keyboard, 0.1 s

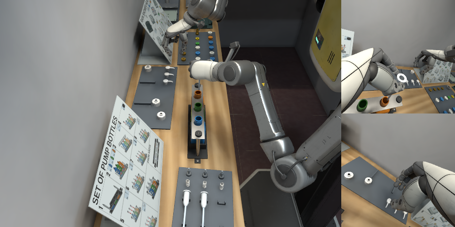R -4 678 1072, 0 100 -1, -100 0 4, 33, tips 15 26 134, 26 75 135, 7 75 135, -11 44 71. L 87 626 889, 4 55 83, 100 0 -5, 6, tips 16 -34 134, 17 -64 135, 7 -48 71, -11 -45 63. Base. Camera 1760, -3 70 71, 100 4 0

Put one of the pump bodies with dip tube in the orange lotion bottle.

L> a1 f9 s1 x6
